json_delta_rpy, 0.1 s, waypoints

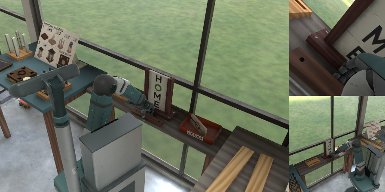R 196 -459 16, 1 0 -100, 24 -97 0, 51, tips 15 14 124, 21 80 126, 4 80 125. Base. Camera -734 424 1118, 59 -54 -59, -66 -75 3

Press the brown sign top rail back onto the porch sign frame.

{"arm": {"position": {"x": 0.0, "y": -0.1, "z": 0.3}, "rotation": {"roll": 0.0, "pitch": 0.0, "yaw": -0.1}, "grip": 0.22, "thumb": {"thumb_x": 2.4, "thumb_y": 23.8, "thumb_z": -0.8}, "index": {"index_x": 0.0, "index_y": -20.3, "index_z": -2.9}, "middle": {"middle_x": 0.0, "middle_y": -18.0, "middle_z": -3.6}}, "base": {"forward": -0.4, "left": 0.0, "turn_left": 0.0}}
